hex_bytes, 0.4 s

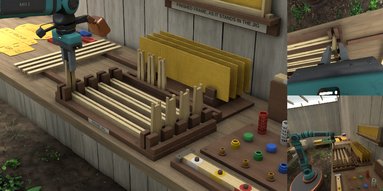R -262 598 1504, 1 100 1, -65 0 76, 26. Base. Camera 1550, -1 43 90, 100 2 0

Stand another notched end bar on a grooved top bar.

7B77F15D18058038ABC34800800800
